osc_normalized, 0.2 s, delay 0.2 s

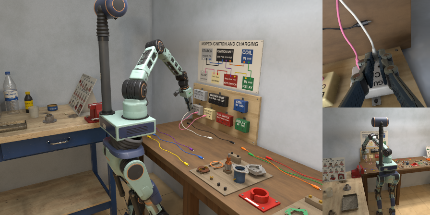R 627 279 107, 34 0 -94, 0 100 -1, 11. Base. Camera -521 -1186 599, 50 83 -25, 86 -52 0

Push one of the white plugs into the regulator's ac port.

[0.031, -0.002, 0.000, 0.000, 0.000, 0.000, 1.00, 0.000, 0.000, 0.000]
